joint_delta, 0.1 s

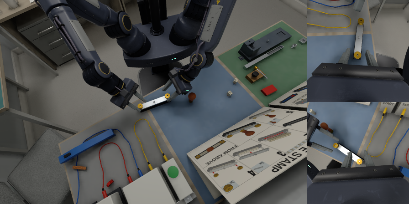R joints 22 20 24 108 0 38 -48, 479 -164 120, 27 45 -85, 71 -69 -14, 36. L joints -22 35 -5 112 -134 -27 -103, 434 -40 70, 12 -63 -76, -98 -18 0, 48. Torso joints 438. Camera 734 -87 705, -40 -3 -92, 18 98 -12

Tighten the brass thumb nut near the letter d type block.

R510503522505450493383500 L500500500500500501501500
